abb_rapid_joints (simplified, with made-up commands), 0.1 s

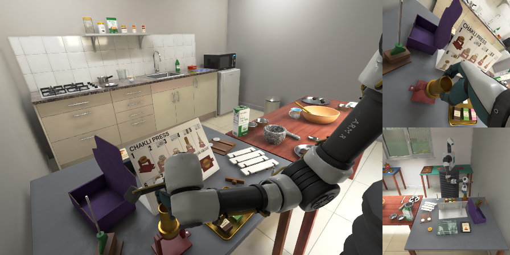R joints 6 15 100 -22 -98 76, 394 -415 163, 0 0 -100, 15 -99 0, 36, tips 11 21 124, 25 73 125, 6 72 125, -10 41 59, -21 40 54. Torso joints 456. Base. Camera 431 -17 594, -26 -87 -41, -95 31 -5
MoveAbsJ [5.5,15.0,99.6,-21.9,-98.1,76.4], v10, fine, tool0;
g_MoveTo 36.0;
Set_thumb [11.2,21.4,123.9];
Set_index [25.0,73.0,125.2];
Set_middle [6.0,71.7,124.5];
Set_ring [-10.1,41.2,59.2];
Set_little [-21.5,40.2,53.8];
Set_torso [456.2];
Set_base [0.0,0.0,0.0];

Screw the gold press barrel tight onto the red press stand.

MoveAbsJ [7.7,14.2,97.2,-23.3,-100.7,80.1], v100, fine, tool0;
g_MoveTo 21.0;
Set_thumb [22.2,65.4,105.9];
Set_index [21.3,49.3,118.2];
Set_middle [5.2,52.0,116.7];
Set_ring [-10.1,41.8,57.4];
Set_little [-21.3,41.1,52.6];
Set_base [0.1,0.1,0.0];
